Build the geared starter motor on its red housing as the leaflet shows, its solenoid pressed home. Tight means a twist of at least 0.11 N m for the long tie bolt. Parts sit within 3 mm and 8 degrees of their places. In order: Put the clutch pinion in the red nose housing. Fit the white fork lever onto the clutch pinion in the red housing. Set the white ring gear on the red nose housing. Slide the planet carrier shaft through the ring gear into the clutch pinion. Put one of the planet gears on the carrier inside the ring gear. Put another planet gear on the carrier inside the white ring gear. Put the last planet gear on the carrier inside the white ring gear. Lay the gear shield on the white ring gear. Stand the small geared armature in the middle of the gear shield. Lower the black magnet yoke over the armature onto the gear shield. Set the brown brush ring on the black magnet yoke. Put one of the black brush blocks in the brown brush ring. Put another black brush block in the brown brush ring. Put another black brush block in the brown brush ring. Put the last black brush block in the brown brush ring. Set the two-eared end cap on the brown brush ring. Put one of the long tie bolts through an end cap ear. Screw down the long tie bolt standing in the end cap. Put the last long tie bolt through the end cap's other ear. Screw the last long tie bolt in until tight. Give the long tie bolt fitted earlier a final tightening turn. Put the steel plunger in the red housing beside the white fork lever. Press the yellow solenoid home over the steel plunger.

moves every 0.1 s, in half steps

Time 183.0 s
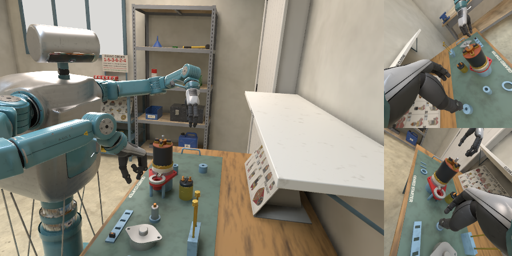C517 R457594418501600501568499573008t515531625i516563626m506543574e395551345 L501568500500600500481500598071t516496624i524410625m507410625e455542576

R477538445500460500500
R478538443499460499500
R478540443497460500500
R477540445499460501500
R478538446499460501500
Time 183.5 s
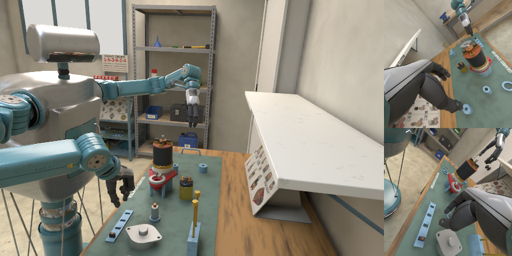C517 R451604404500600501538499592008t515531625i516563626m506543574e384552342 L501568500500600500481500598071t516496624i524410625m507410625e455542576

R480536447499464499500
R484528460499472499500
R488520473499480499500
R495510486499488501500
hold
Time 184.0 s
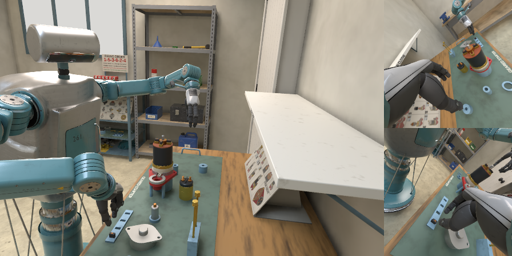C517 R447611394500600501516499599008t515531625i516563626m506543574e382553342 L501568500500600500481500598071t516496624i524410625m507410625e455542576

hold
hold
hold
R500518500
R500538500499502499500
R500548500
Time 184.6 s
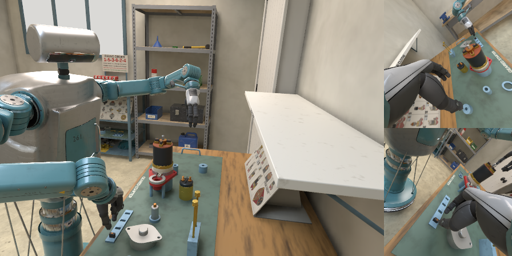C517 R447614394500600500516500599008t515531625i516563626m506543574e383554342 L501568500500600500481500598071t516496624i524410625m507410625e455542576

R500548500e507506502
R500538500
R501526499
R500514500500502500500
hold
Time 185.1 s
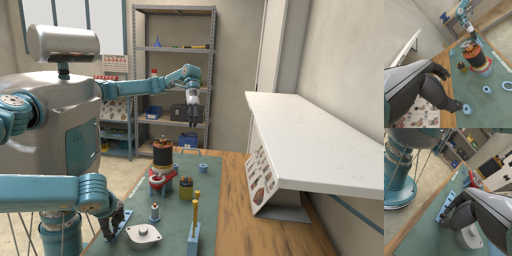C517 R447623394500600500517500598008t515531625i516563626m506543574e384556343 L501568500500600500481500598071t516496624i524410625m507410625e455542576

hold
Rt500503500i500497500
Rt500506500i500495500
Ri500495500
Rt500505500i500494500
Rt500505500i501494500
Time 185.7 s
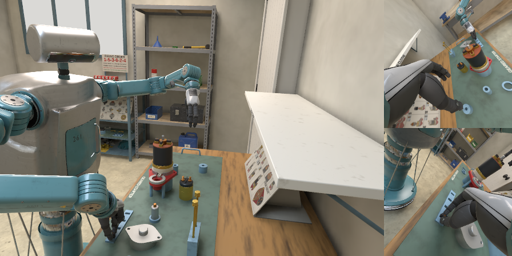C517 R447623394500600500518500598000t515536625i516558626m506543574e384556343 L501568500500600500481500598071t516496624i524410625m507410625e455542576

Rt500505500i501494500
Rt500503499i501496499
Rt500507497i501492497m500500497
Rt501508496i501492496
Rt501511497i501490497m500500497
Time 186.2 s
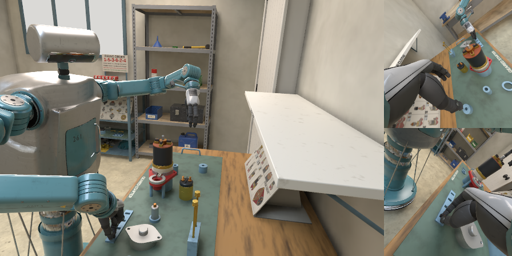C517 R447623394500600500518500598000t515537624i516556626m506543572e384556343 L501568500500600500481500598071t516496624i524410625m507410625e455542576

Rt501510497m500500497
Rm500500497
Rm500500497
hold
Ri502490496m500500497
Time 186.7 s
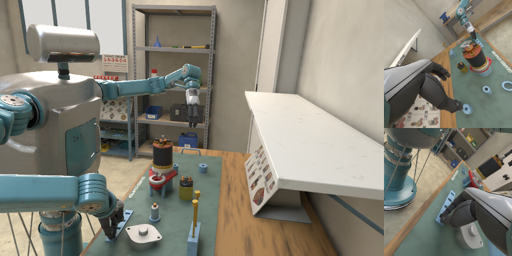C517 R447623394500600500518500598000t515538624i516556626m506543568e384556343 L501568500500600500481500598071t516496624i524410625m507410625e455542576

hold
R500492500
R500474500m500500497
R503452506500502500500
R504432513500508500500
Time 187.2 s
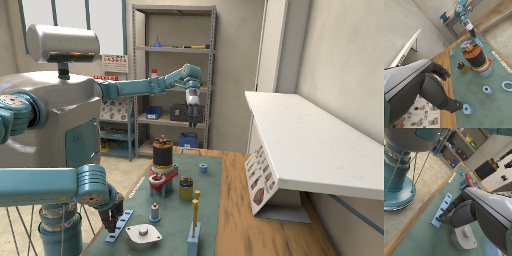C517 R448616395500600500519500598000t515538624i516556626m507544564e383554343 L501568500500600500481500598071t516496624i524410625m507410625e455542576

R508416520500512500500m500501499
R511404526500516500500
R511396528500516500500
R509394530500516500500
R509396530503516500500
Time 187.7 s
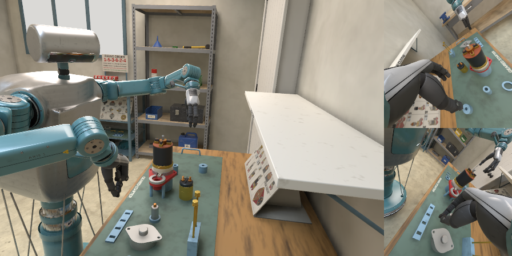C517 R450590402501600499533500595000t515538624i516556626m507545563e384549342 L501568500500600500481500598071t516496624i524410625m507410625e455542576

R511396528503518500500e523476503
R512396530503518500500e532468508
R514398537500520500500
R516414545500526500500
R522436557501532499500
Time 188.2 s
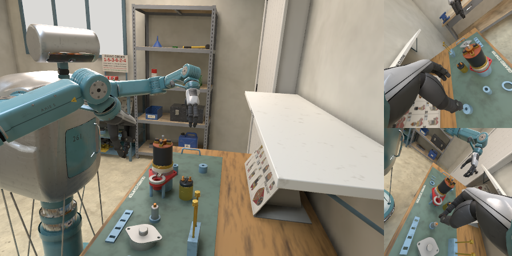C517 R454565412501600500551500586000t515538624i516556626m507545563e393542344 L501568500501600500481500598071t516496624i524410625m507410625e455542576

R526460567503536500500
R526482572503538500500
R526496572501538499500
R524500571501538499500
R526500570503538497500e562472540
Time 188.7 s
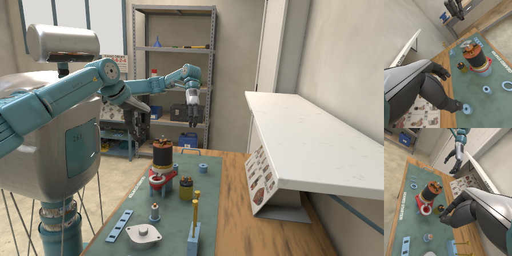C517 R461561431502600500577498564000t515538624i516556626m507545563e409536352 L501568500500600500481500598071t516496624i524410625m507410625e455542576

R526502572503538497500e564468549
R526500572501538499500e568466559
R526500572501538499500t502509498i501490497
R527500571501538499500
R527500571501538499500
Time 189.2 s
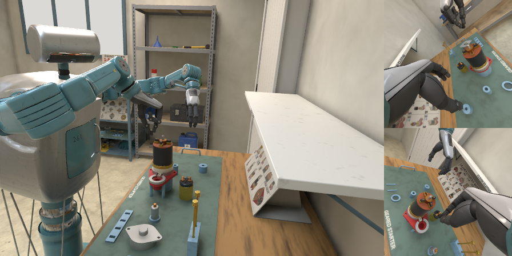C517 R468561450503600500594497535000t516538625i516556626m507545563e427528368 L501568500500600500481500598071t516496624i524410625m507410625e455542576

R524500571501538499500
R524500571501538499500
R524502571500538497500
R524506568500538497500
R520518558500538497500e527486588
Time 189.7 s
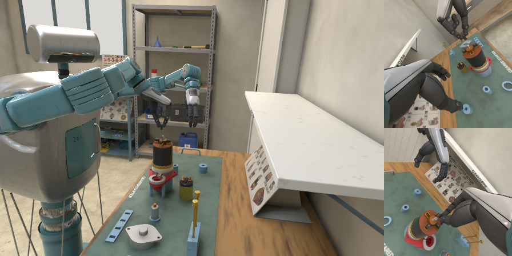C517 R475562468504600499600496501000t516538625i516556626m507545563e440522392 L501568501500600500481500598071t516496624i524410625m507410625e455542576

R516536543501536499500e520500572
R511544526500530497500e515508550
R505542511500520497500
R500528503501512499500
hold
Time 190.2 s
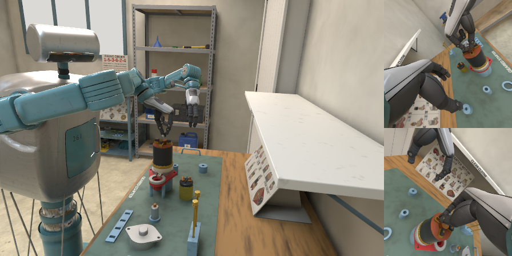C517 R476571473505600499598494480000t516538625i516556626m507545563e443523405 L501568500501600500481500598071t516496624i524410625m507410625e455542576

R500502500
hold
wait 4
R500502500500500503500
R500506500501500504500
R500510500501500504500
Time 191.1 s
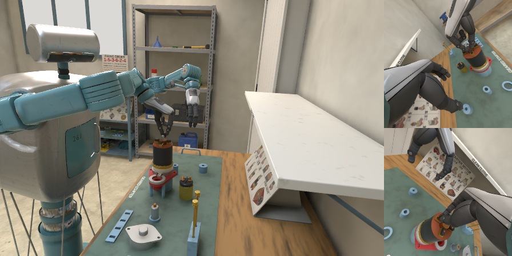C517 R476572473504600499598496480000t516538625i516556626m507545563e444524405 L501568500500600500481500598071t516496624i524410625m507410625e455542576

R500510497
R500508497
R500506497
hold
R500502500
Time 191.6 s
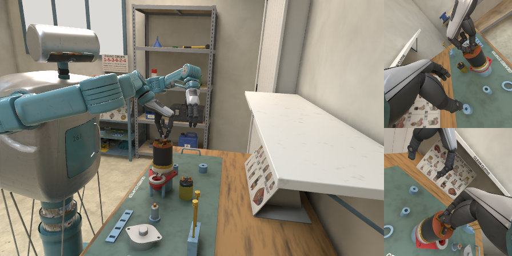C517 R476574472503600499598497480000t516538625i516556626m507545563e444525404 L501568500500600500481500598071t516496624i524410625m507410625e455542576

hold
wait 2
R500502500
R500506500
R500510500
R499512501
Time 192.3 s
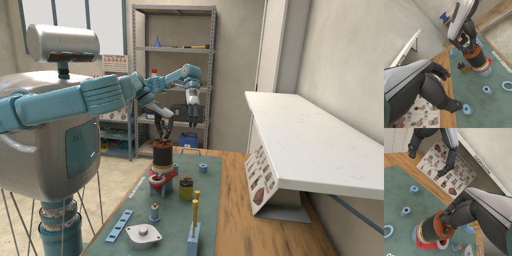C517 R476575472503600499598497480000t516538625i516556626m507545563e444526404 L501568500500600500481500598071t516496624i524410625m507410625e455542576

R499510501
hold
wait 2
Rt501505498i501495498
Rt500499500i500499500
Ri500501500
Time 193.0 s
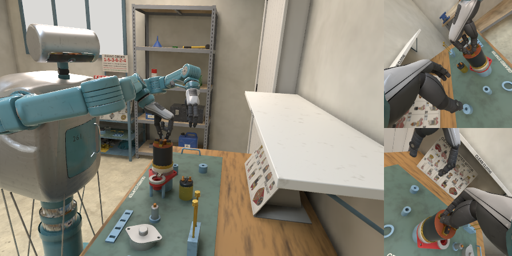C517 R476576472503600499598497480000t515537625i516557626m507545563e444526404 L501568500500600500481500598071t516496624i524410625m507410625e455542576

Rt500498500i500502500
Rt500498500i500502500
Rt500497500i499503500
Rt500496500i499504500m500500502
Ri500503499m500499507
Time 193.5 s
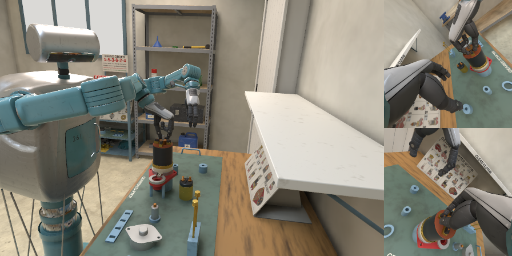C517 R476576472503600499598497480005t515533625i515561626m507544564e444526404 L501568500500600500481500598071t516496624i524410625m507410625e455542576

Rm500500505
Rt500500499m500500503
Rm500499504
hold
Rm500499504
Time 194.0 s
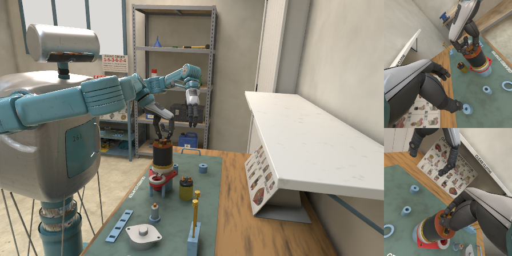C517 R476576472503600499598497480005t515532624i516562625m507543572e444526404 L501568500500600500481500598071t516496624i524410625m507410625e455542576

Ri500499500
hold
Rm499501501
hold
R500498500
R500490500
R500480500
R500474500
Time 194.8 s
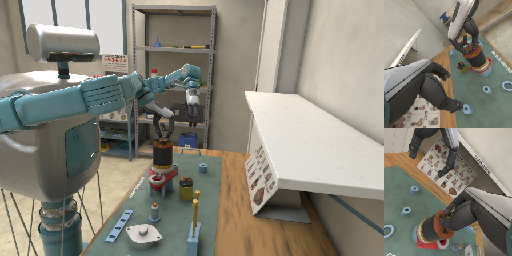C517 R476574472503600499598497480005t515532624i516561625m506543574e444525404 L501568500500600500481500598071t516496624i524410625m507410625e455542576

R501474499
R501484499
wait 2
Ri500501500
Rt500495501i500507501m500500504
Rt499482503i499521503m499503521
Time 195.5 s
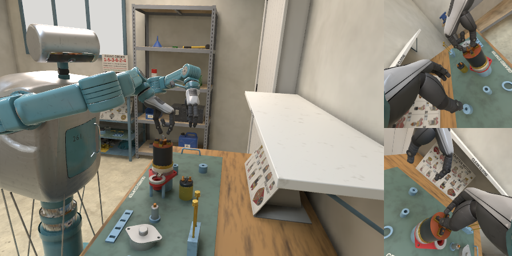C517 R476571472503600499598497480007t515531624i516563626m506543575e444524404 L501568500500600500481500598071t516496624i524410625m507410625e455542576

Rt500467501i502533501m499525542
Rt500463498i505535498m500549544
Rt501472496i505524496m501558528
Rm501536509
Ri504504499m501520501
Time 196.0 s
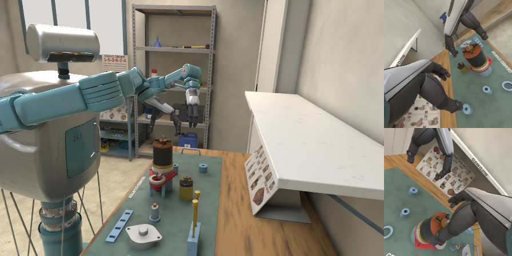C517 R476571472503600499598497480096t515490623i521605625m506599626e444524404 L501568500500600500481500598071t516496624i524410625m507410625e455542576

hold
hold
hold
hold
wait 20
R499508484500496500500t500509502i500496501m500496500
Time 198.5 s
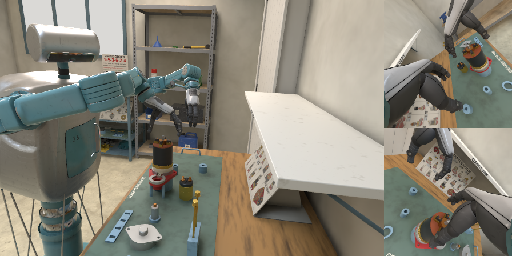C517 R476571472503600499598497481096t516488623i524605624m506606626e444524404 L501568500500600500481500598071t516496624i524410625m507410625e455542576

R496516465501494501500t500515502i500491501m500490500
R495528438501488501500t500516501i500488500m500489499e484512426
R495536418500484500500t499512500i500489500m500489500e474520405
R493542407499482501500t499510500i500489500m500488500e465528395
R491544402500480503500t500512500i500488500m500488500
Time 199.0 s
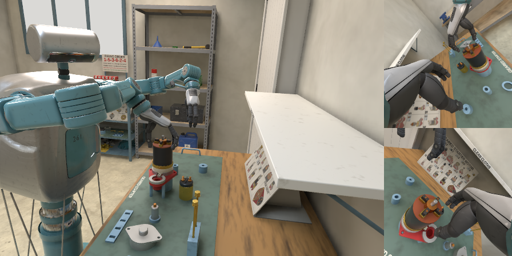C517 R475580453502600500600498494065t515509625i524587626m506589626e439529385 L501568500500600500481500598071t516496624i524410625m507410625e455542576

R491544402500480503500t500512500i500488500m500488500
R491544402500480500500t500504500i500489500m500488500
R491544402500480500500t500502500i500495500m500495500
R493544401499480501500t500502500i500496500m500495500e415528415
R493544401499480501500
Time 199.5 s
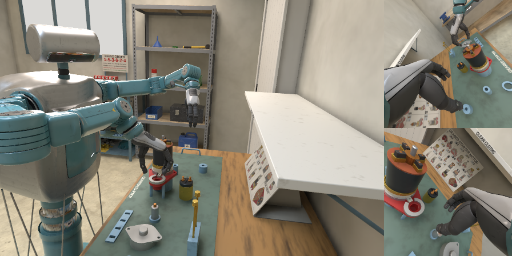C517 R473591427501600500599499512044t515517625i524575625m506576625e420539359 L501568500501600500481500598071t516496624i524410625m507410625e455542576

R491542402500480503500i500498500
R491544402500480503500t500506499i500496499m500496499
R494544402500482500500t500501500i501500500m500499500
R493544404500482500500i500501500
R491540411499482501500
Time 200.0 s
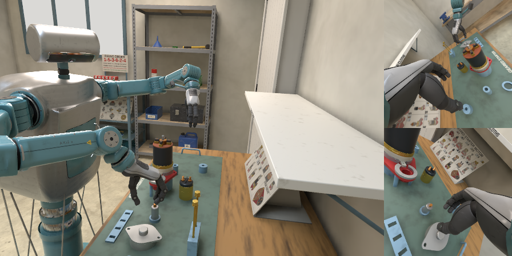C517 R470603402500600501596500529039t515520625i524574625m506574625e396545345 L501568500500600500481500598071t516496624i524410625m507410625e455542576

R495530429499486501500
R498522452500490500500
R499512476
hold
hold
hold
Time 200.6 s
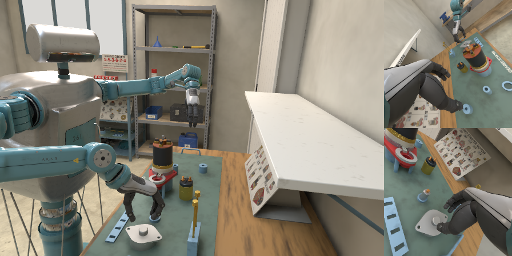C517 R470606393500600501594500535040t515519625i524574625m506574625e388547343 L501568500500600500481500598071t516496624i524410625m507410625e455542576

hold
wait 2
R500516500499498501500
R500534500
R499544499
R500542497499500499500e507504502
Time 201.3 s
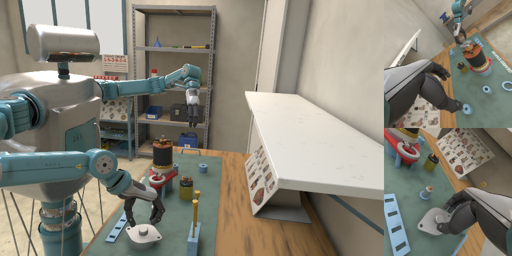C517 R470612393499600500593501536040t515519625i524574625m506574625e390548343 L501568500500600500481500598071t516496624i524410625m507410625e455542576

R500534497
R500524500
R499514501
hold
hold
Rt500503500i500498500m500497500
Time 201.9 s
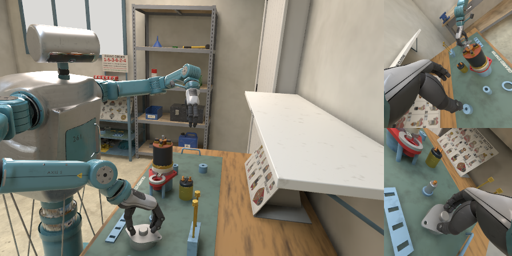C517 R470618393500600499593501536040t515519625i524574625m506574625e391549344 L501568500501600500481500598071t516496624i524410625m507410625e455542576

Rt500506500i500495500m500495500
Rm500495500
Rt500505500i500495500m500495500
Rt500505500i500495500m500495500
Rt500505500i500495500m500495500
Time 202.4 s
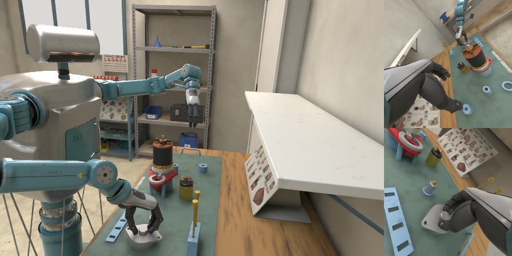C517 R470618393500600499593501536024t515527625i524567625m506566625e391549344 L501568500500600500481500598071t516496624i524410625m507410625e455542576

Rt500505500i500495500m500495500
Rt500502500i500495500m500495500
Rt500502499i500499500m500499499
Rt501507498i500498499m500497498
Rt501513496i499497498m500496497
Ri499495498m500495498
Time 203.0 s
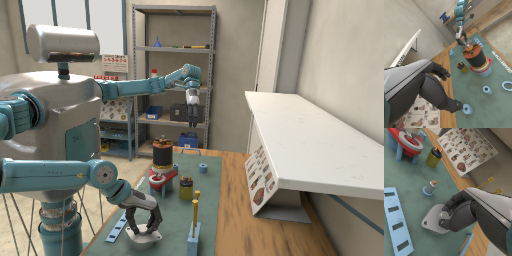C517 R470618393500600499593501536019t515530624i524564625m506564625e391549344 L501568500500600500481500598071t516496624i524410625m507410625e455542576

Rt501512497m500494498
hold
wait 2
R500482500
R501462501
R501440510
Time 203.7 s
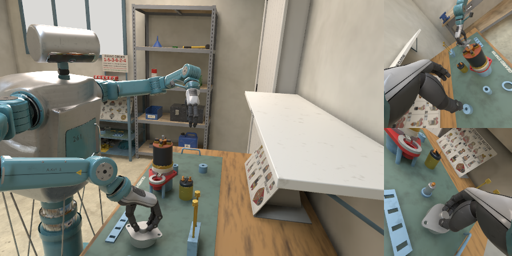C517 R470614393500600499593500536019t515530624i524564625m506564625e390548343 L501568500500600500481500598071t516496624i524410625m507410625e455542576

R501422518500498500500
R502406525
R501400527
R502398528500498500500
R502396528e517462506
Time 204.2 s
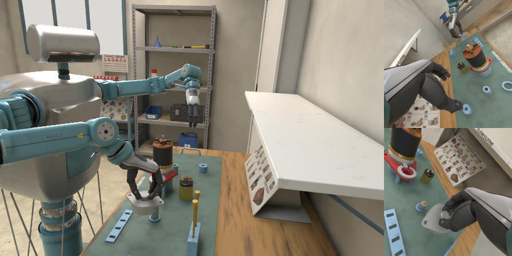C517 R470590399500600499593500537019t516530624i524564625m506564625e392542344 L501568500500600500481500598071t516496624i524410625m507410625e455542576

R502396528501498501500
R502396531501498501500
R505404543500498500500
R506414558500496500500
R506436578500496500500e553454532
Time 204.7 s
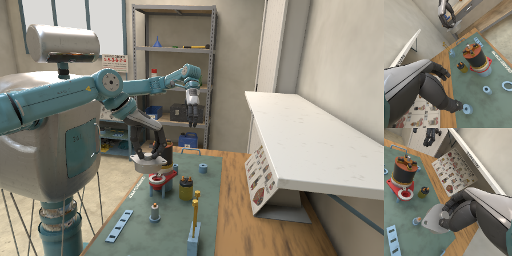C517 R471565410500600500592500539019t516530624i524564625m506564625e400532348 L501568500500600500481500598071t516496624i524410625m507410625e455542576

R506458592500494500500e560458539
R508480601500494500500e566462548
R510494605500494500500
R510500608500494500500
R507500608501494499500
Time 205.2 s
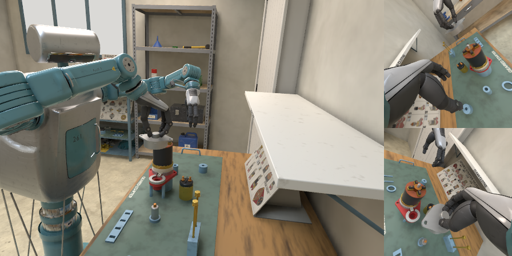C517 R473559436499600499590501544019t516530624i524564625m506564625e418522361 L501568500500600500481500598071t516496624i524410625m507410625e455542576

R508500606501494499500
R507500605500494500500e558478577
R508504603500494500500e551478579
R507512596501494499500e543486573
R503528564501494499500
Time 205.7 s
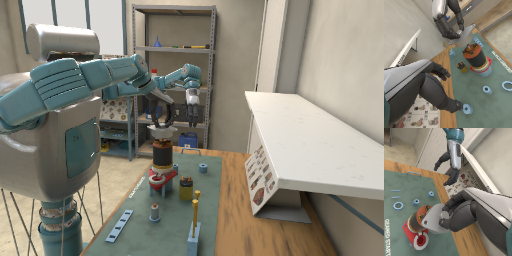C517 R475561463500600499587501549019t516530624i524564625m506564625e432517381 L501568501501600500481500598071t516496624i524410625m507410625e455542576

R501536530
R501524507
R499508501
hold
hold
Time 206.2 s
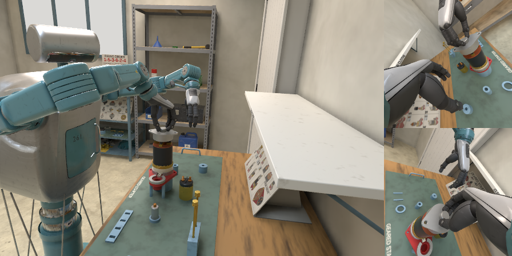C517 R475566467500600499587500550019t516530624i524564625m506564625e435519384 L501568500501600500481500598071t516496624i524410625m507410625e455542576

R501498499500498500500
hold
hold
R500500500
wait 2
R499506501497502500500
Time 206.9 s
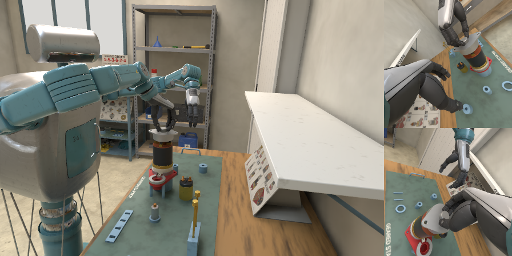C517 R475566467500600499586500551019t516530624i524564625m506564625e435519384 L501568500500600500481500598071t516496624i524410625m507410625e455542576

R499512501494504500500
R499516501
R500516500t500511497
R499518499
R499518499
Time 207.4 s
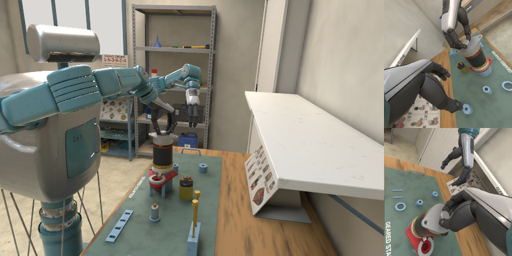C517 R475570467500600497587502549019t515530624i524564625m506564625e436520385 L501568500500600500481500598071t516496624i524410625m507410625e455542576

R500512500
R500504500
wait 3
Rt500505499i500497500m500497499
Rt501500500i500499500m500499500
Rt500499500i500501500m500501500
Rt500499500i500502500m500502500
R500502500t500498500i500503500m500503500
Rt500497500i500503500m500503500
Rt500496500i500503500m500503500
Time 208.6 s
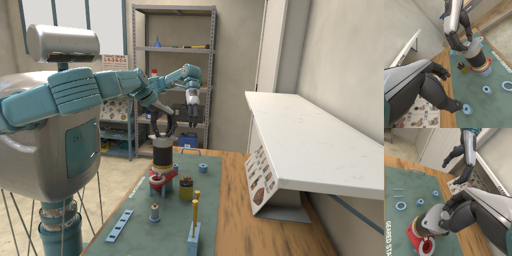C517 R475571467500600497587502549025t515527624i524567625m506567625e436521385 L501568500500600500481500598071t516496624i524410625m507410625e455542576

Rt500498500
Ri500502500
Ri500502500
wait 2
R500488500
R500476500
R500468500t500499500m500501500
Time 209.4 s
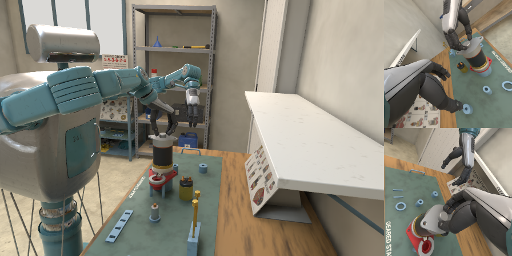C517 R475569467500600497587501549030t515525624i524570625m506569625e436520385 L501568500500600500481500598071t516496624i524410625m507410625e455542576

R500470500499500501500
R500482500
hold
R500500500
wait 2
Rt500499500i500502501m500499499
Rt500491501i499511502m499491494
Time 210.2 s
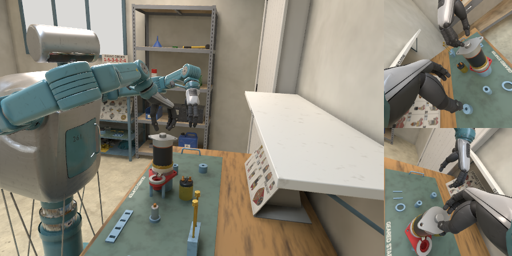C517 R475565467500600496587502549032t515524624i524571626m506569625e435518385 L501568500500600500481500598071t516496624i524410625m507410625e455542576

Rt500479502i496523502m499478478
Rt500470500i494529499m499478463
Rt500472497i496524496m499484459
Rm500495472
Ri498505498m501498491
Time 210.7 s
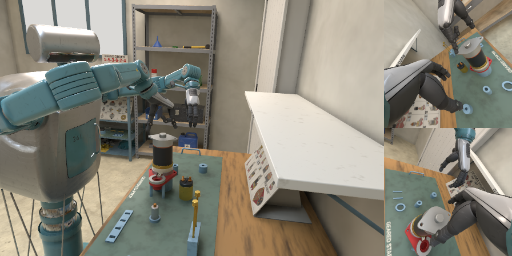C517 R475565467499600496587502549069t515489623i519602625m505544577e435518385 L501568500500600500481500598071t516496624i524410625m507410625e455542576

Ri496504498m501500495
hold
hold
hold
Ri500504499
hold
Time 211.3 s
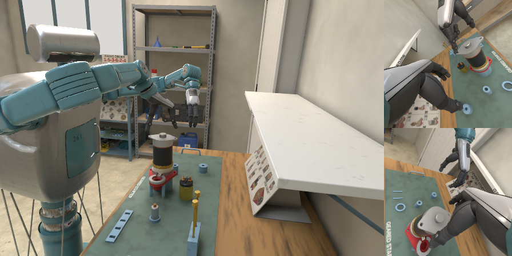C517 R475565467499600496587502549071t515488623i515602625m506544574e435518385 L501568500500600500481500598071t516496624i524410625m507410625e455542576

hold
hold
R509504483500498500500t500510502i500495502e492500483
R518508461501494499500t500516502i500489502
R529512433503490500500t500515501i500489501
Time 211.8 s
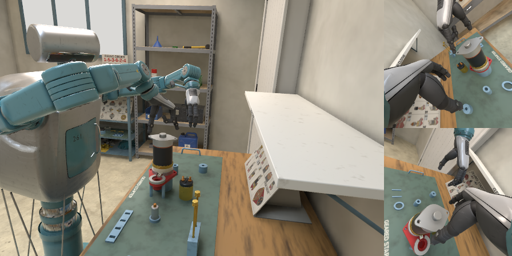C517 R477566463500600497586502551061t515496625i515600625m506544574e434519382 L501568501501600500481500598071t516496624i524410625m507410625e455542576

R538516413501488501500t500511500i500488500
R544518402500486500500t500509500i500490500
R544518402501484499500t500512500i500488500
R545518400501484499500t500512500i500488500e467536449
R545520400500486500500t500510500i500489500e472532460
